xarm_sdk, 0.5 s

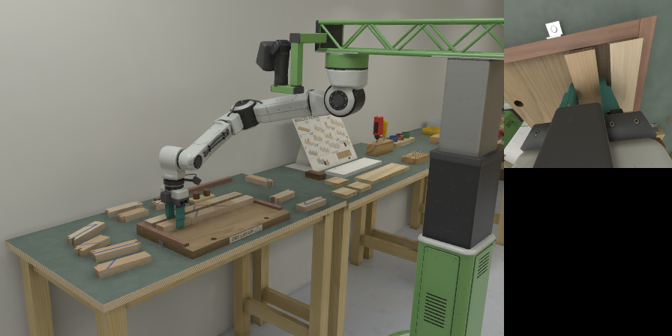R 683 449 49, 0 0 -100, 100 3 0, 41. Base. Camera -627 1423 677, 67 -69 -26, -72 -70 1
arm.set_servo_cartesian([683.3, 448.9, 48.7, -179.8, -0.2, 91.8])
arm.set_gripper_position(368)
base.move(0.0, 0.0, 0.0)

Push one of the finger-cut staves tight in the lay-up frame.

arm.set_servo_cartesian([682.5, 448.4, 46.0, -179.8, -0.1, 91.8])
arm.set_gripper_position(504)
base.move(0.0, -0.2, 0.0)
